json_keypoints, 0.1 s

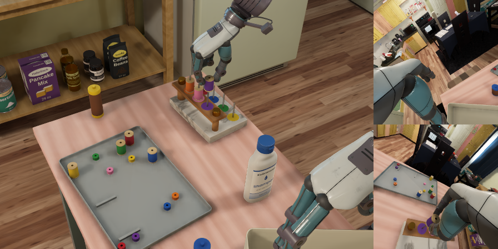R 485 -496 1072, 0 -1 -100, 98 -18 0, 10, tips 22 36 153, 23 78 155, 9 55 79. L 686 158 1331, 0 0 -100, -100 0 0, 119, tips 22 14 152, 30 -130 154, 6 -130 154. Base. Camera 1052 411 1886, -35 -64 -68, -88 47 2
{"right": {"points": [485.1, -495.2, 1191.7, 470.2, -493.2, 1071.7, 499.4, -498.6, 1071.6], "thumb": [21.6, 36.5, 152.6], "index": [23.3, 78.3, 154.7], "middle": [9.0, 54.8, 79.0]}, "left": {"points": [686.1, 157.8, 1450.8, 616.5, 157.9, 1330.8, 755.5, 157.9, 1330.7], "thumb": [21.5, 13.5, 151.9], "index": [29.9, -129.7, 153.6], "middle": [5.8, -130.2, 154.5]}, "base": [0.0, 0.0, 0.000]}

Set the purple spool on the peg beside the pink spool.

{"right": {"points": [485.6, -496.6, 1184.8, 475.4, -495.4, 1064.8, 495.1, -499.1, 1064.7], "thumb": [23.0, 45.6, 150.5], "index": [24.3, 69.0, 152.3], "middle": [9.0, 54.9, 79.0]}, "left": {"points": [686.9, 157.5, 1450.4, 617.2, 157.6, 1330.5, 756.2, 157.6, 1330.3]}, "base": [-0.1, 0.1, 0.000]}
